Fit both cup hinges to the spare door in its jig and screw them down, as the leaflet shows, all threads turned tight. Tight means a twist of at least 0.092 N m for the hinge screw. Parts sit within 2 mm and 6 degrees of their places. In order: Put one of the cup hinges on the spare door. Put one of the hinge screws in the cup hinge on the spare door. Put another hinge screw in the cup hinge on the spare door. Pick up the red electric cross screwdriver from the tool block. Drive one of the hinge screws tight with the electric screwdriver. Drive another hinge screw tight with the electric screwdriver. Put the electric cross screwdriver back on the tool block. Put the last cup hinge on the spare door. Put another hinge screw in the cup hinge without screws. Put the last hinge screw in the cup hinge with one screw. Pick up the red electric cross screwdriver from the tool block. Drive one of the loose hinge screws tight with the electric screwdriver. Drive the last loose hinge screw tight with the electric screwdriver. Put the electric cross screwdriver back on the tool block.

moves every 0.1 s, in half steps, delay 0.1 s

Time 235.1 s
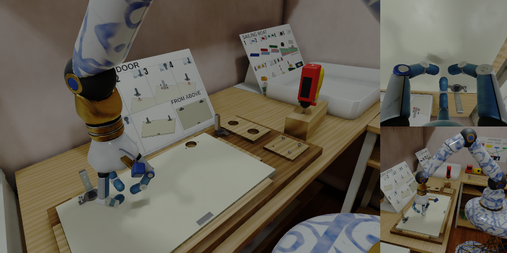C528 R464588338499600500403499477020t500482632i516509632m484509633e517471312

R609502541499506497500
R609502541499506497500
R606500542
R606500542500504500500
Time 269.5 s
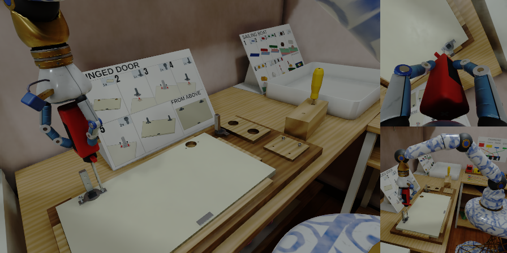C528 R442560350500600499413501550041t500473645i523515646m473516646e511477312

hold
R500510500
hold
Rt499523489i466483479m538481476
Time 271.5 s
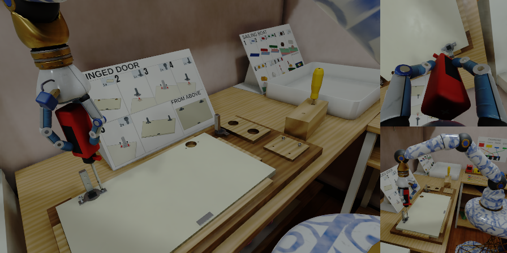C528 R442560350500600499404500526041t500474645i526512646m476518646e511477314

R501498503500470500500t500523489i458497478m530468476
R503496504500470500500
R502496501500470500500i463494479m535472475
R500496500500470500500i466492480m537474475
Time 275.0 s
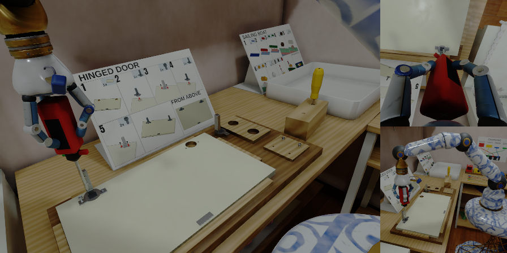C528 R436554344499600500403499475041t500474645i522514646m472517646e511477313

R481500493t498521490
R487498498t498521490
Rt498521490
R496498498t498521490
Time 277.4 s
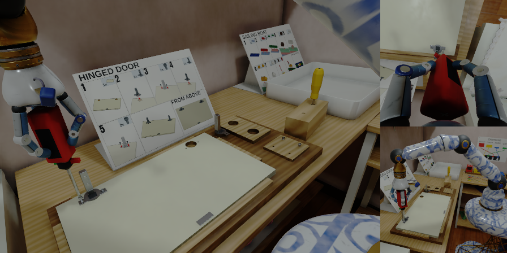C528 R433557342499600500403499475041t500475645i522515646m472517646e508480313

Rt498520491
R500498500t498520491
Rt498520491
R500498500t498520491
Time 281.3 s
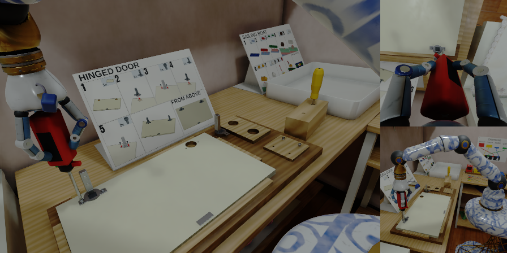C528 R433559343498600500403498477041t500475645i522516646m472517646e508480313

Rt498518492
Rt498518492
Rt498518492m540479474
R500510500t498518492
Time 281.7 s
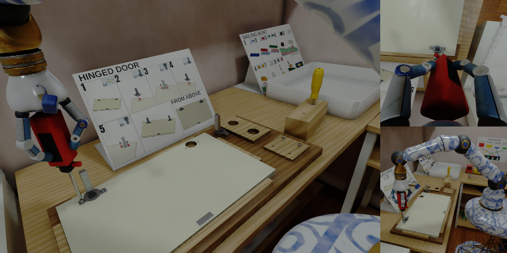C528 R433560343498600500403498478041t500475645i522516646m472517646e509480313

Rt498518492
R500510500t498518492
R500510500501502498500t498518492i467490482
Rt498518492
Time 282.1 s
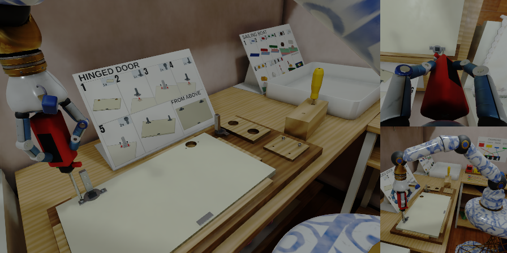C528 R433560342498600500403498478041t500475645i522516646m472517646e508480313

Rt498518492
R500508500t498518492
Rt498518492
R500510500t498518492
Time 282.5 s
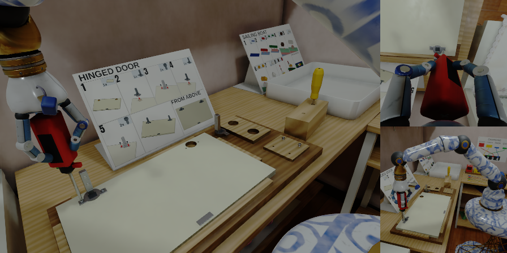C528 R433560342498600501402498478041t500475645i522516646m472518646e508480313

Rt498518492
Rt498518492
R501510503498502499500t498518492
R500498500500500500500t498518493i465492482
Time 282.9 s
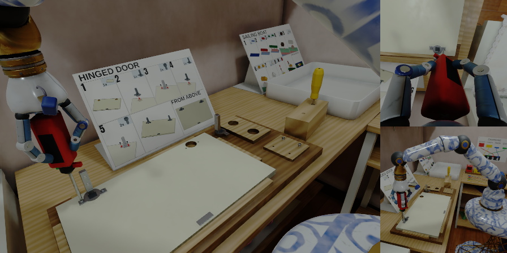C528 R433560343498600501403498478041t500475645i525513646m475520645e508480313

Rt498517493i462495482m536473474
Rt499517492i459499481m533469473
Rt499518492i457504481m530466473
Rt499518492m528465475
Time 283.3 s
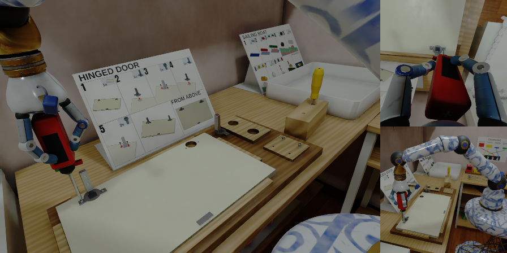C528 R433560343499600500403499476041t500475645i529507646m482525644e508480313

hold
R498498499502492501500t499519492i457505482m527464475
R500498500502478501500t499519491m528463473
R500498500502472501500t499520491m527464475
R500498500502470501500
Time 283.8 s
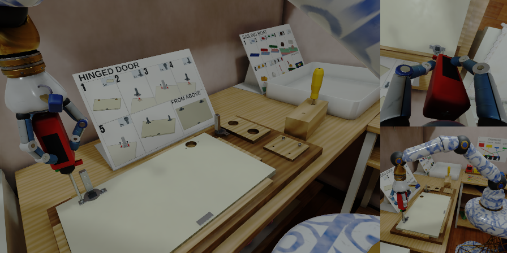C528 R433560342499600501407499464041t500475645i528509646m478522645e508480313

R500498500502470501500t499521490i460502482m529466475
R498498504500468500500
R499498502500468500500
R500496500502468501500t499521490i467498483
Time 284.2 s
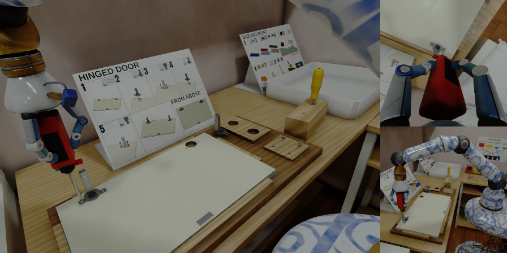C528 R433560342499600500420499440041t500474645i520515645m469516646e509480315

R500496500502468501500
R499494502500470500500t499521490i472495485m540474474
R499494502500480500500t499521490i475493486m542477474
Rt498521490i477491487m544479474
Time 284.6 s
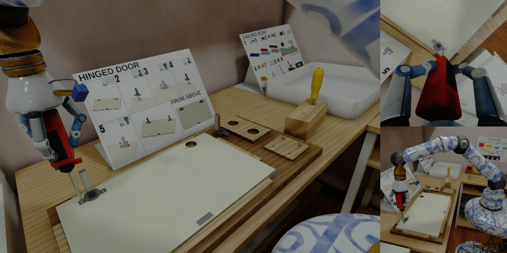C528 R433560343498600500433499426041t500475645i514518644m464511646e509481316

Rt498520491i479490488m545480474
Rt498520491m545480474
Rt498520491i479490488m545481474
R503490499t498520490i478489487
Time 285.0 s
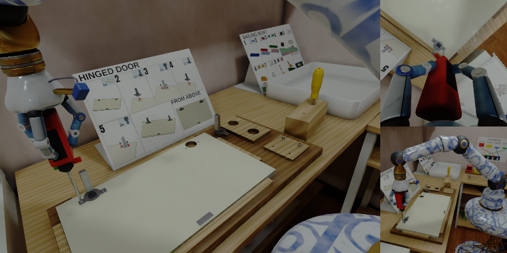C528 R433560343498600501434499425041t500475645i515517645m464513646e510481316

R503480499t498520490m545481473
R509468500t498520491
R520462501t498520491i477489487
R547466505t498520491m545481473
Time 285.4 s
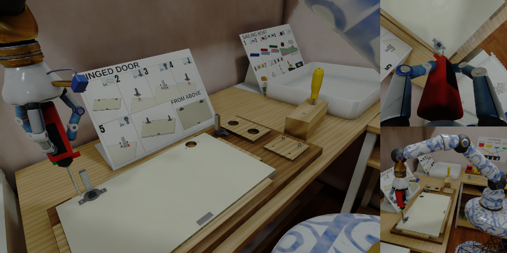C528 R434555342498600501434499425041t500475645i516516645m466514646e511479315

R570472511t498520491i476489486
R588480524500506500500t498520491
R595488537500512500500t498520491i475489485
R599494547498520499500t498520491i474489485
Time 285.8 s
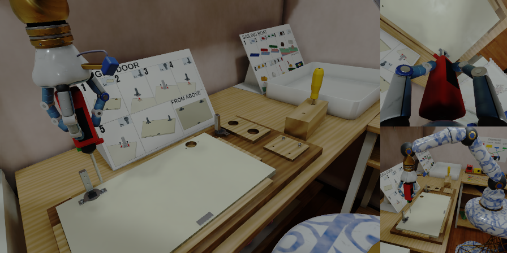C528 R449551346497600501432499427041t500475645i518515646m467516646e521470314

R598494549498528499500t498520491
R597494548499530497500t498520491
R597494548499530497500t498520491
R600496550498530499500t498519491m543479474
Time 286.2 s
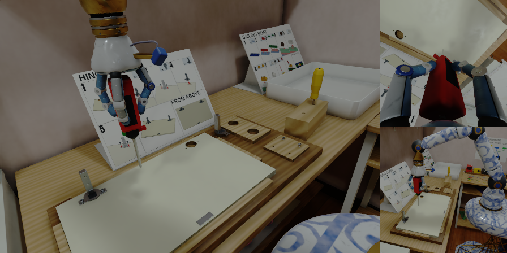C528 R469550357498600501419499441040t500475645i519515646m468516646e533463313

R599496547500532500500t498519491
R597496547501532498500t498519491m543480473
R597494547501530498500t498519491
R599496552498530499500t498519491
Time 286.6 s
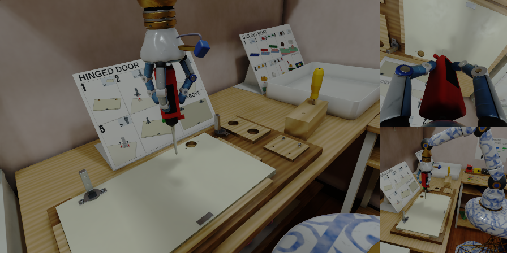C528 R491550369498600501407499463040t500475645i519515646m469517646e544458311

R598494551498530499500t498519491
R597496548501530498500t498519491i472490484
R597496548501530498500t498519491
R599494547500530500500t498519491i471490484
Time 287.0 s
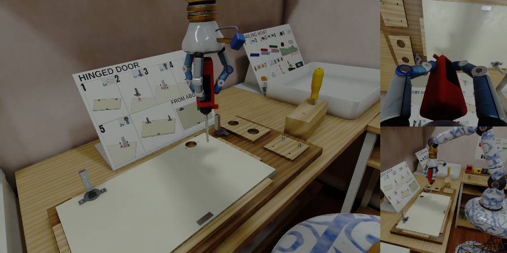C528 R509549378498600501402499482040t500475645i520514646m469518646e549458312

R598496549500530500500t498519491
R597496548501530498500t498519491
R597496547501532498500t498519491
R599494547500532500500t498519491i471491484
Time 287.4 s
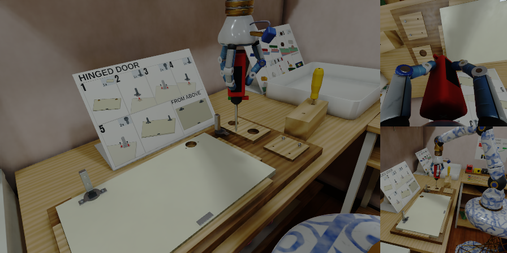C528 R529549389499600501400499503040t500475645i520514646m469518646e554458315

R599496547500530500500t498519491
R597496548501530498500t498519491
R595496547501530498500t498519491
R598494549500530500500t498519491
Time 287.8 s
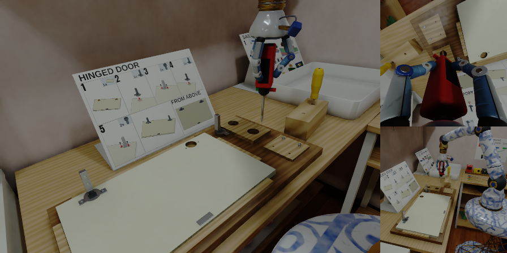C528 R549548399499600501403499526040t500475645i520514646m469518646e558461320

R600496550500530500500t498519492
R596496550501530498500t498519492
R595496547501526498500t498519492
R590496543503516499500t498519491
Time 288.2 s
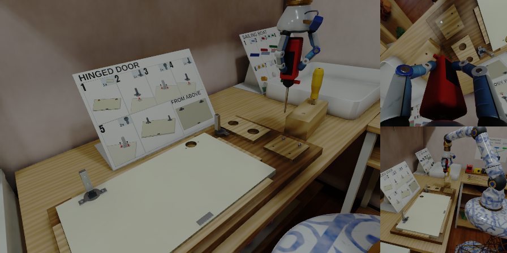C528 R569548410499600501411499546040t500475645i520514646m469518646e564467329

R583498540t498519491
R556506527t498519491i471492484
R528514516500500500500t498519491
R512514508t498519491
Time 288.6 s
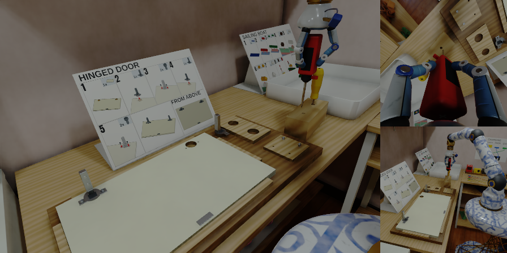C528 R584549418499600501413498550041t500475645i520515646m469518646e571475338

R507510503t498518491
R505504503t498518491i470492484
R500500500501500498500t498518492
Rt498518492
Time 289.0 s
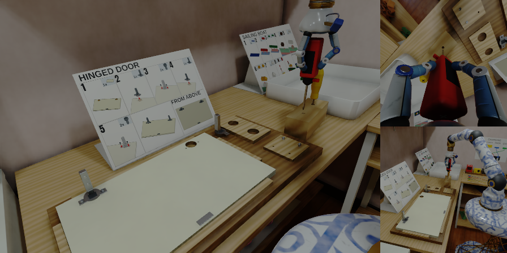C528 R586551419499600501413499550040t500475645i520515646m469518646e571476339

Rt498518492
Rt498518492
Rt498518492
Rt498518492
Rt498518492
Rt498518492
Rt498518492
Rt498518492i470493484
R501498494t498518492
R502500486502500501500t498518492
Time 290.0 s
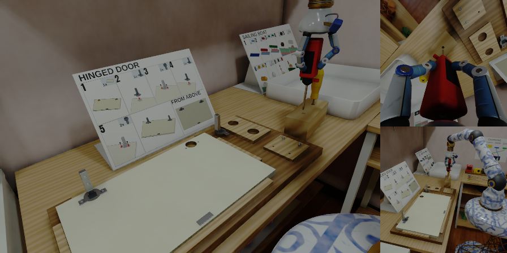C528 R585551418499600501413499550041t500475645i520515646m469518646e571475339

R502502487t498518492
R501504494t498518492
R498508499t498518492
R500512500t498518492
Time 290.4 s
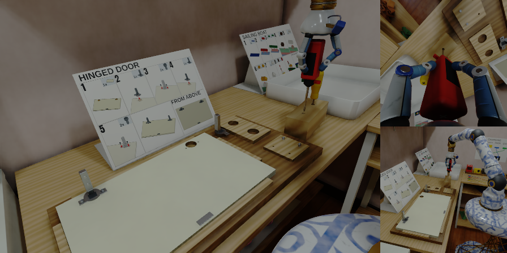C528 R586552416499600502413498550041t500475645i520515646m469518646e571474337

R500514500t498518492
R500518500t498518492
R498526499t498518492
R500532500t498518492
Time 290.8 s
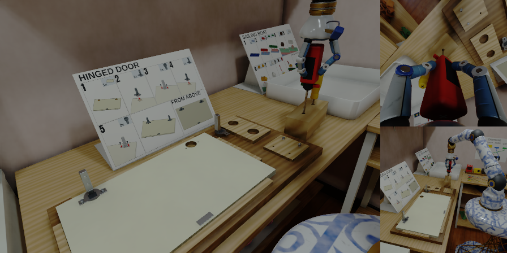C528 R586556417499600502413498550041t500475645i520515646m469518646e571474337

R500538500t498517492
R501540498t498517492
R499538497t498517492
R500532500t498518492
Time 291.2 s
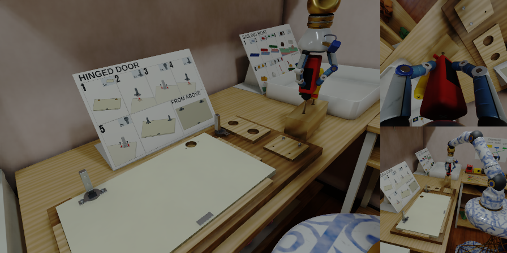C528 R586564417499600502413498550041t500475645i520515646m469518646e571476339

R500520500t498517492
R500510500t498517492
Rt498517492
Rt498517493
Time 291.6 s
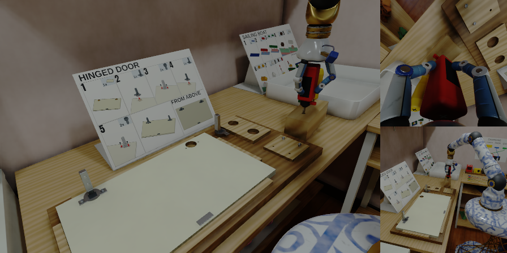C528 R586569417499600502413498550041t500475645i520515646m469518646e572478341

Rt498517493
Rt498517493
R501500498t499514494i476491488m536482481
Rt499506498i490498496m515493495
R500498500t500499500i500501500m500500501
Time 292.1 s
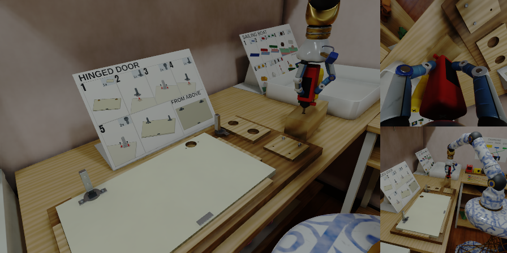C528 R586569417499600502413498550041t500475645i520515646m469518646e572478341

Ri501501500m499501500
Rt500498500i501501500m499500500
Rt500498500i501501500m499500500
Rt500494500i505503500m497502500
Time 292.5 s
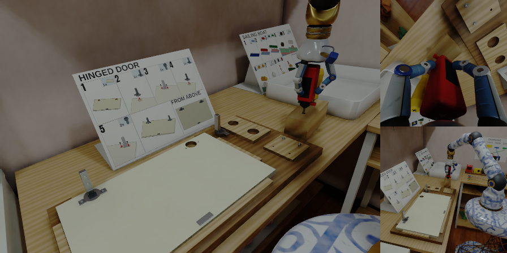C528 R586569417499600502413498550046t500472646i522516646m467519646e572478341

Rt500488501i513506500m491505500
Rt500489501i512505500m493504500
Rm497502500
Rt500497500i504501500m501500500
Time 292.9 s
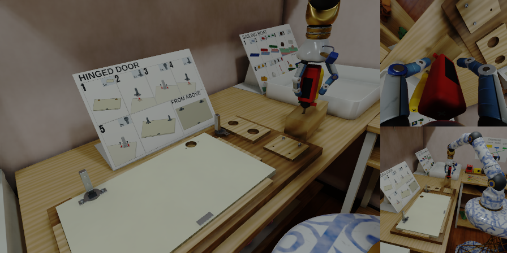C528 R586569417499600502413498550066t500461646i533520646m460523647e572478341

Rm503498500
R500498500t500499500m504498500
R500480500
R500458500
R500432500
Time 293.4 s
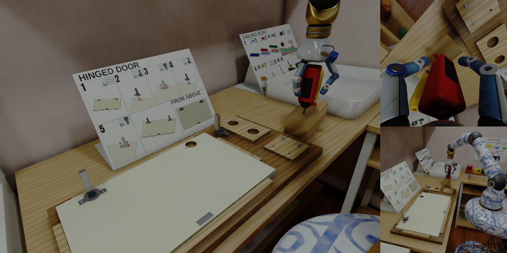C528 R586568417499600502413498550067t500459646i535521646m463521647e572477340

R498414499
R481410498499498502500
R461418497499496502500t500502500i498499500m502499500
R448448497498484499500t500508500i494496500m507496500
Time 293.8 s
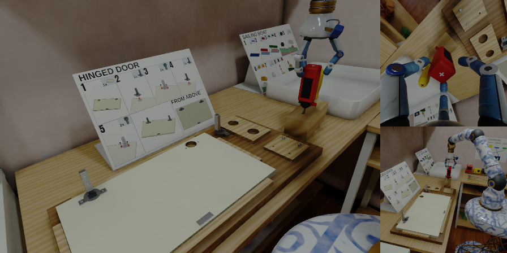C528 R583550416499600502413498549066t500459646i535521646m464521647e570472335

R444478497498472499500t500512500i490494500m510494500
R444496497498464499500t500512500i490494500m510494500
R444502496500462500500t500502499i497498499m503498499
R443506495500462500500t500511496i486492494m515491494
